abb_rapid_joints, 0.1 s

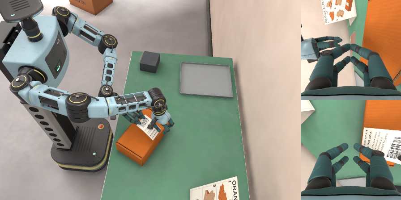R joints 99 24 -114 53 99 -73 -126, 657 -245 202, 18 -9 -98, -87 45 -21, 11, tips 19 -13 131, 19 14 131, -19 14 131, -19 -14 131. L joints 62 -3 -93 81 -7 -59 84, 540 -203 186, 83 -43 -34, -30 16 -94, 0, tips 19 5 129, 19 -7 130, -19 -6 131, -19 5 130. Torso joints 744. Base. Camera 651 -787 1220, -6 57 -82, 100 10 0
T_ROB_R: MoveAbsJ [99.4,24.3,-113.6,52.5,99.1,-72.7,-125.7], vmax, fine, tool0;
T_ROB_R: g_MoveTo 11.3;
T_ROB_R: Set_thumb [19.1,-13.5,131.2];
T_ROB_R: Set_index [18.6,14.0,131.1];
T_ROB_R: Set_middle [-18.6,13.8,131.4];
T_ROB_R: Set_ring [-18.6,-13.9,131.2];
T_ROB_L: MoveAbsJ [62.3,-3.2,-93.3,81.3,-7.2,-59.4,84.3], vmax, fine, tool0;
T_ROB_L: g_MoveTo 0.0;
T_ROB_L: Set_thumb [18.6,4.8,129.2];
T_ROB_L: Set_index [18.6,-6.7,129.5];
T_ROB_L: Set_middle [-18.6,-6.3,131.0];
T_ROB_L: Set_ring [-18.6,4.8,130.3];
Set_torso [743.9];
Set_base [0.0,0.0,0.0];

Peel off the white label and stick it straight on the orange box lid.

T_ROB_R: MoveAbsJ [99.4,24.4,-113.6,52.8,99.1,-72.6,-125.6], vmax, fine, tool0;
T_ROB_R: g_MoveTo 11.4;
T_ROB_R: Set_thumb [19.0,-13.6,131.3];
T_ROB_R: Set_index [18.6,14.3,131.5];
T_ROB_R: Set_middle [-18.6,14.5,131.7];
T_ROB_R: Set_ring [-18.6,-13.9,131.5];
T_ROB_L: MoveAbsJ [61.6,-2.8,-93.8,82.1,-8.2,-59.9,84.9], vmax, fine, tool0;
T_ROB_L: Set_thumb [18.6,-3.1,125.4];
T_ROB_L: Set_index [18.6,8.2,121.6];
T_ROB_L: Set_middle [-18.6,14.6,119.0];
T_ROB_L: Set_ring [-18.6,-11.8,121.2];
Set_base [-0.1,-0.1,0.0];
